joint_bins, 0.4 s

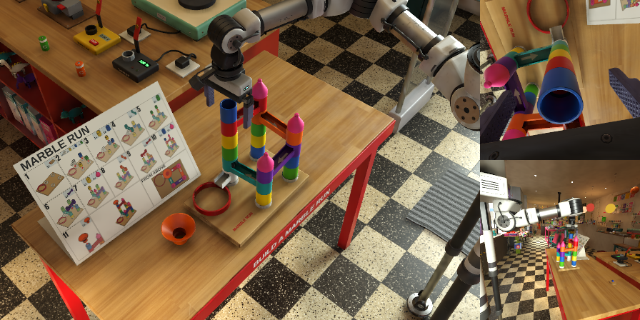R joints 29 105 -92 89 -75 88 -17, 773 157 283, 0 0 -100, 97 -23 0, 110. Torso joints 674. Base. Camera 317 968 1145, 31 -59 -74, -89 -46 0

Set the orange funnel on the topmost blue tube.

117 134 132 116 133 135 128 254 128 128 128 128
